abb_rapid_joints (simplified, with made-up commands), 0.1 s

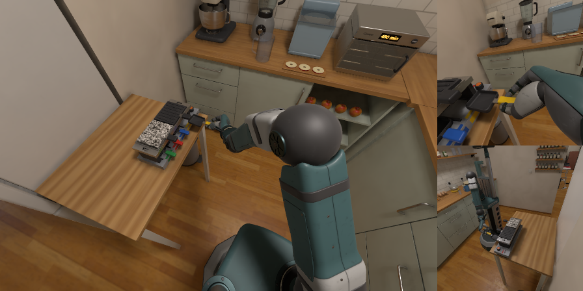R joints -52 38 113 -33 66, 428 538 81, -7 80 -59, 100 10 1, 5, tips 15 32 124, 16 59 125, 7 45 63. Torso joints 639. Base. Head 33 56. Camera -1 212 698, 47 30 -83, 54 -84 0
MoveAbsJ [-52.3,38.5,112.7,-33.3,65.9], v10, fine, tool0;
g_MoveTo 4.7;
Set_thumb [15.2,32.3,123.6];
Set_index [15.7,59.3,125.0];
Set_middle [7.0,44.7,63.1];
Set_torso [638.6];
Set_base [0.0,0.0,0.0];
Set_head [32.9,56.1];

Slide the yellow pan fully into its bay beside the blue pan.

MoveAbsJ [-54.7,41.2,108.3,-31.6,65.8], v200, fine, tool0;
g_MoveTo 0.0;
Set_thumb [17.1,49.8,117.3];
Set_index [18.7,41.3,118.0];
Set_middle [6.9,44.8,63.0];
Set_base [-0.1,0.0,0.0];
